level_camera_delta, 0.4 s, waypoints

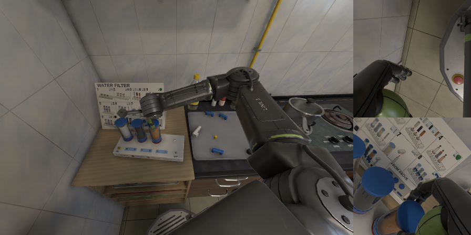R -116 439 395, 1 100 0, -22 0 98, 49, tips 17 15 124, 25 78 125, 7 79 125, -10 43 56, -22 42 51. L -234 955 -184, 54 61 -59, 69 -71 -10, 96, tips 15 12 123, 21 -106 124, 4 -106 125, -13 -107 122, -28 -104 102. Base. Head -25 45. Camera 1442, 0 71 71, 100 0 0

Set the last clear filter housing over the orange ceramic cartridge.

R501500501502591501485t499514498i499494499m500491498r500500500l500500500 L499501500500500500500 B500500500 E501500
